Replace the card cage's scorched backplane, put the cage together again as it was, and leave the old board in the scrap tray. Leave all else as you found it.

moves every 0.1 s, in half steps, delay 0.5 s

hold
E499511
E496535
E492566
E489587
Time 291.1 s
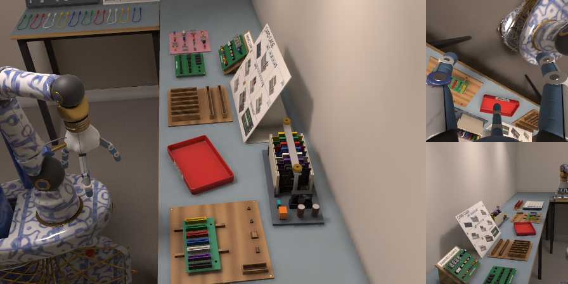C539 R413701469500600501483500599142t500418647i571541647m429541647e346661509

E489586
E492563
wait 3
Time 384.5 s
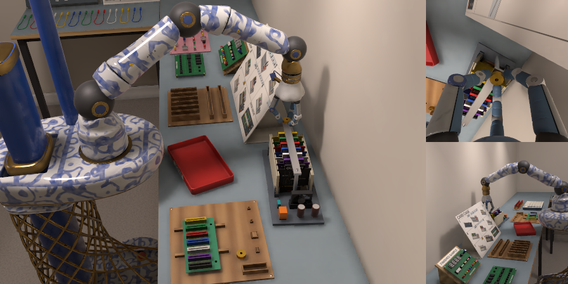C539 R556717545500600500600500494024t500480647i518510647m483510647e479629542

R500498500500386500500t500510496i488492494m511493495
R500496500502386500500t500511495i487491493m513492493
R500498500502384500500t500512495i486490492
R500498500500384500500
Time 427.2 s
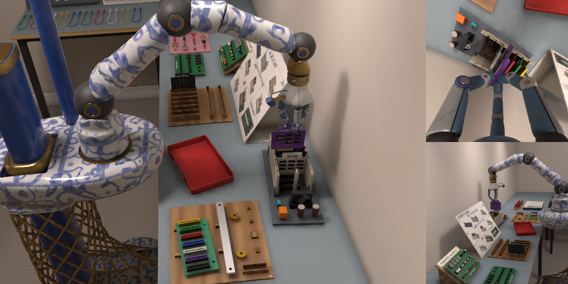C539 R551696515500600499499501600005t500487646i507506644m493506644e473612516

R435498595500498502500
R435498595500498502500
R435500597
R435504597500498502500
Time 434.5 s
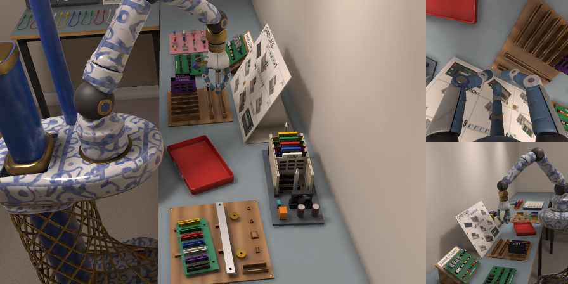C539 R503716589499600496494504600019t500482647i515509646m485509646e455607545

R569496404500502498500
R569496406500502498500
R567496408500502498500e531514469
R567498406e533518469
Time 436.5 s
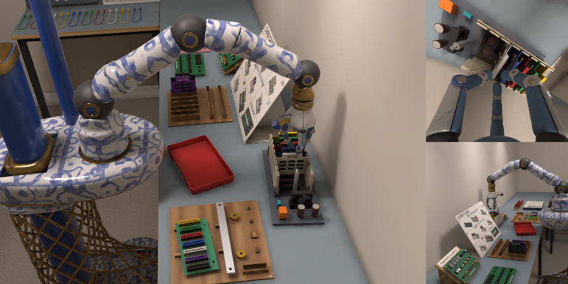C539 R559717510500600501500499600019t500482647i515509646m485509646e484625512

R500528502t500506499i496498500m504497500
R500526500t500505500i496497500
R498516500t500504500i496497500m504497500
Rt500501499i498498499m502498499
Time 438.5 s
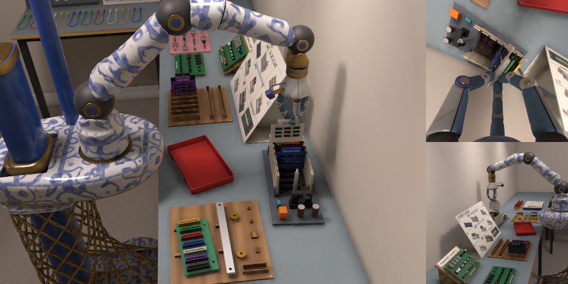C539 R551694521500600499498501600006t500487646i508506645m492506645e472611516

R431502592498498500500
R431506592498498502500i497492497m503492497e463486535
R429508592500498502500
R429510592500498502500
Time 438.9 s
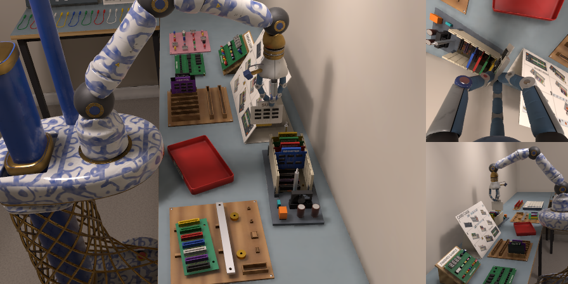C539 R536691540500600498497502600006t500487646i508506645m492506645e462604523

R432512590
R432514590t500512494i498491497m502492497
R432516590500498500500
R430516590
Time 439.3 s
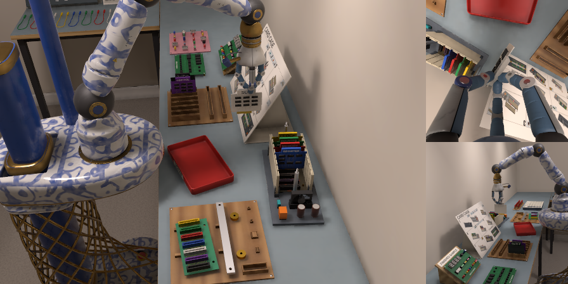C539 R522693560500600497496503600006t500487646i508506645m492506645e454600530

R432518590500498502500t500510495i492494495m508494495
R432522590500498502500
R432524590
R432526590500498500500
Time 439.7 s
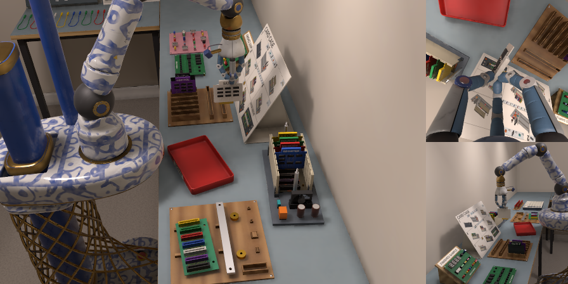C539 R508696579500600496495504600006t500487646i508505645m492506645e449600536

R434528588
R432530588500498500500
R432532586500498502500
R436538585
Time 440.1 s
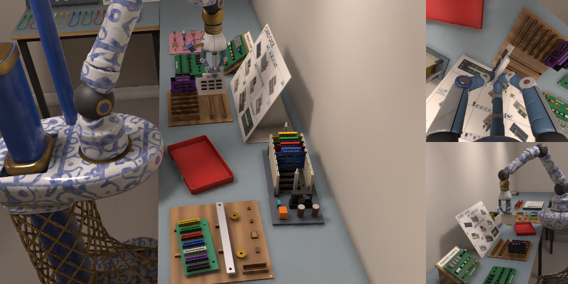C539 R493700598499600495494505600005t500487646i507506645m493506645e447602544

R441544579500498500500
R452546562500498500500
R464546543500498500500
R482540522
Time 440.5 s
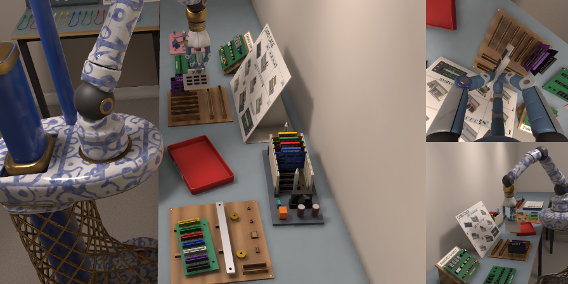C539 R479706616499600494492506600005t500487646i507506645m493506645e445608556

R493530507e497514516
R500516498e497506508
hold
hold
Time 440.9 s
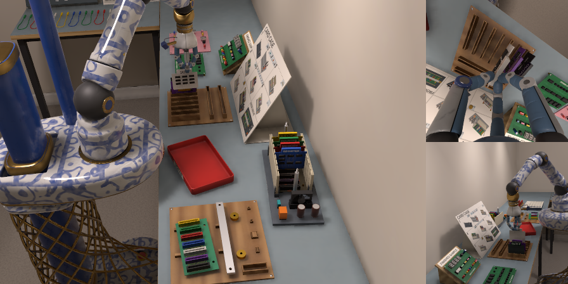C539 R469716630499600493491507599005t500487646i507506645m493506645e444617567

hold
hold
R500500500
R502504500498500502500
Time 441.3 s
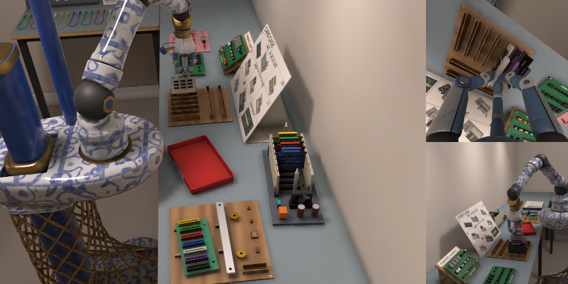C539 R468720630499600493491507599005t500487646i507506645m493506645e443619569

R502508500496500502500
R502510500496502502500
R500512500496502500500
R500512500
R500512500
R500510500
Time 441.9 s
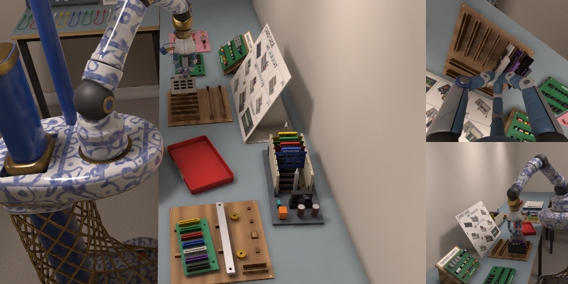C539 R469721631498600492491508599005t500487646i507506645m493506645e444620569

R500510498
R500512498
R500512498
R500510498502500500500
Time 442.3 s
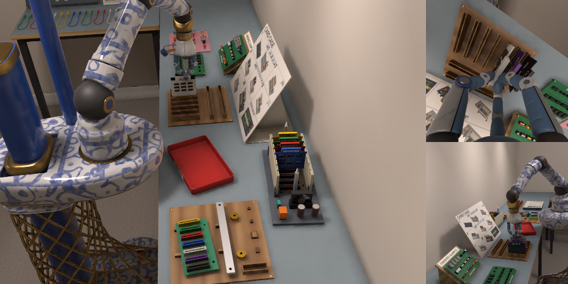C539 R469724631498600490492509599005t500487646i507506645m493506645e444622571

R500510498
R500508498502500500500
R500506498
hold
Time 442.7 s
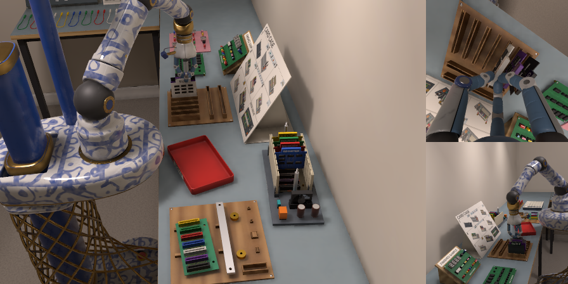C539 R469726630498600490492510599005t500487646i507506645m493506645e444623571

hold
R500498500t500509496i494494496m506494496
Rt500504498i497497498m503497498
R500496500t500499500i501500500m499500500
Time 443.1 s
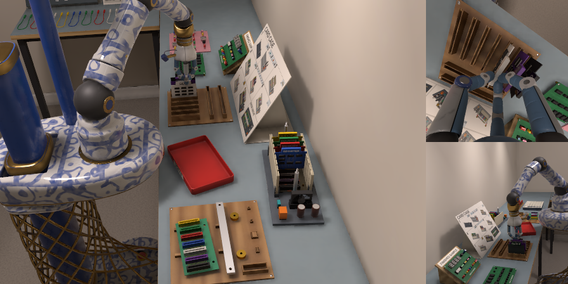C539 R469728630498600492492508599005t500487646i507506645m493506645e445623571

Ri501501500m499501500
Rt500499500i502501500m498501500
R500500500t500498500i502501500m498501500
Ri502501500m498501500
hold
Ri503501501m496501501
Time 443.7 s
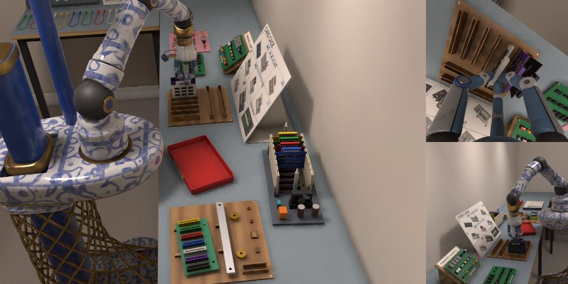C539 R469728630498600492492508599008t500485647i508507645m493507645e445623571

R500486500i505501501m495501501
R500468498m495501501
R509452487502500500500t500499500
R523444470i502500501m498500501
R543448448502502500500
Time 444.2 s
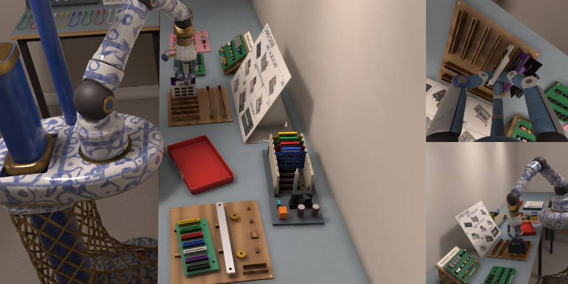C539 R469728630498600492492508599012t500483647i510508645m490508645e445623571

R559458427
R568468414500502500500
R572474410500502500500
R573482408500502500500
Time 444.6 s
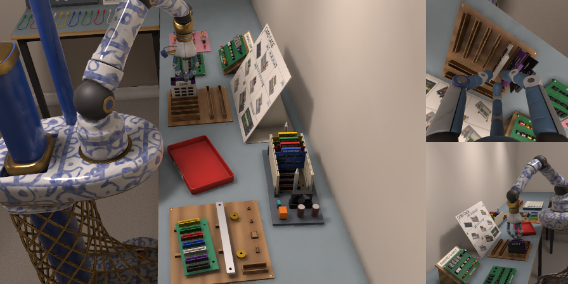C539 R470721628498600492491507599019t500482647i515509646m485509646e445617567

R573486408500502500500
R573490408502502500500
R572492410
R573494408500502498500
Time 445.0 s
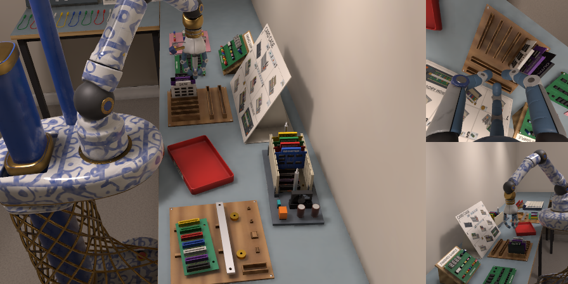C539 R482712613498600494493506600020t500482647i516509647m484509647e448609555

R572496410500502498500
R573496408
R575498408500502500500e525502470
R575500408
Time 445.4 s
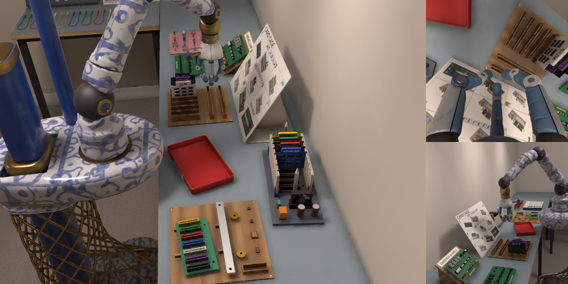C539 R497710594498600495494504600020t500482647i516509647m484509647e453605544

R573502408502502498500
R573504408
R573502408
R575504408500502498500
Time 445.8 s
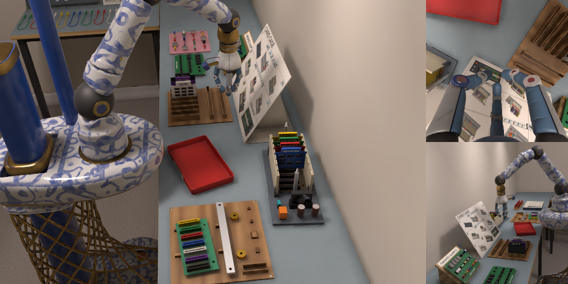C539 R512709575498600496495504600020t500482647i516509647m484509647e458605536

R573506408502502498500
R573508408
R572510410502502498500
R572512412
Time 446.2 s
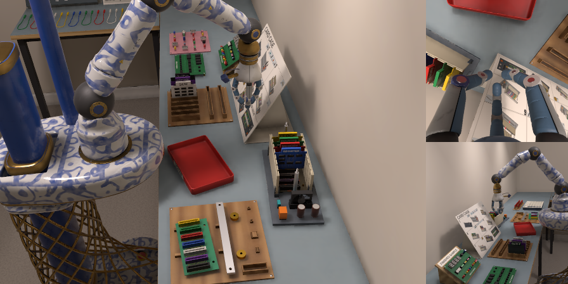C539 R528709556499600497496503600020t500482647i516509647m484509647e465607529

R570514412502502498500
R559518423
R545520442500502498500
R527520466500502498500
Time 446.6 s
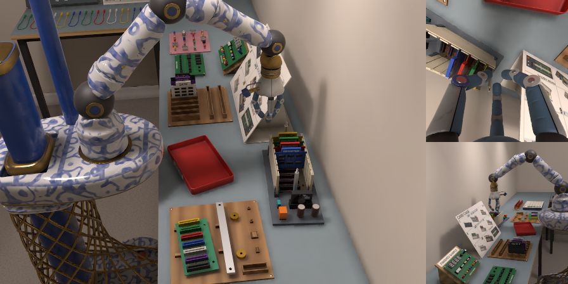C539 R543711536499600499497501600020t500482647i516509647m484509647e474614521

R509520487
R500514498
hold
hold
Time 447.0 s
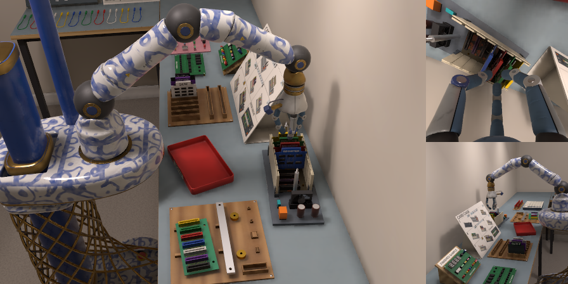C539 R556714520499600500498500600020t500482647i516509647m484509647e482623513

hold
R500510500
R500524500t500504500i497499500m502499500
R500530500500502500500t500506500i495497500m504498500
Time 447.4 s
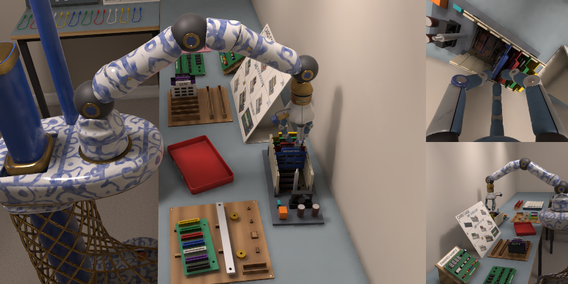C539 R559718517500600500499500600020t500482647i516509647m484509647e484625513

R500524502t500506500m504498500
R500514502t500504500i496497500m505497500
Rt500503498i497498498m503498498
Rt500507496i493495495m506495496
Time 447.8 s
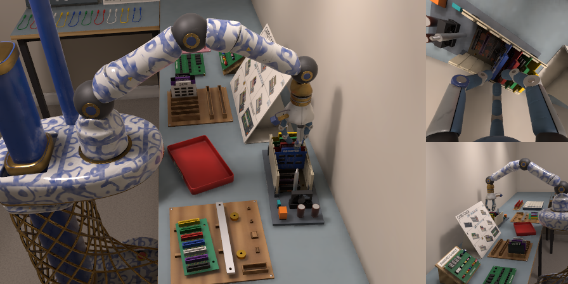C539 R559720517500600500499500600019t500483647i515509647m485509647e484626513

Rt500511494i489492493m509493493
R500496500m509493494
R500470500t500511495i493492495
R500438500t500510495i495492496m506493496
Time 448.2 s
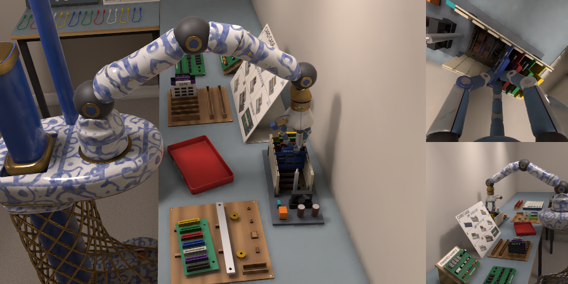C539 R559723517500600500500500600011t500487648i511507647m489507647e485627513

R500412500m505493497
R498402502
R489416513
R475436530498498500500i492493495m507494495
